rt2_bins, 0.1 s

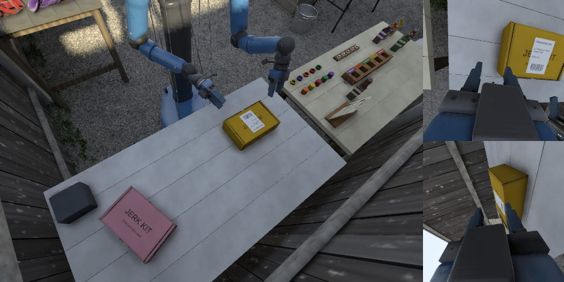R 472 -71 124, 93 27 -24, -25 0 -97, 50. L 555 200 141, 35 -12 -93, 1 -99 13, 50. Base. Camera 904 -467 893, -33 29 -90, 53 85 8

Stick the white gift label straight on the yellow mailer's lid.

0 127 126 129 128 128 128 118 127 131 129 127 127 128 119 128 128 128
